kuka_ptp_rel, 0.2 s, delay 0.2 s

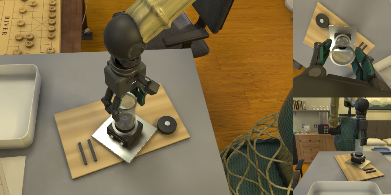R joints 154 -2 16 98 -7 -57 82, 729 -64 168, 0 0 -100, 89 46 -1, 68. Torso joints 476. Camera 808 364 813, -17 -55 -81, -98 21 7

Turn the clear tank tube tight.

PTP_REL {A1 -2.11, A2 4.67, A3 5.04, A4 0.00, A5 -7.26, A6 -1.85, A7 -17.78}
